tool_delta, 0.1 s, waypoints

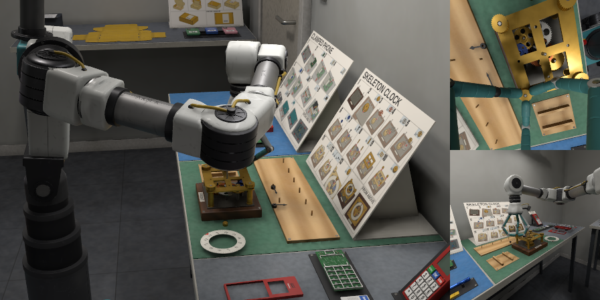R 41 631 1367, 1 100 -1, -76 1 65, 15, tips 0 -12 164, 14 7 167, -12 8 167. Camera 683, 0 38 92, 100 1 0

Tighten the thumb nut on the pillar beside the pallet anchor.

R500500501499500500485t500500499i500499500m501500500
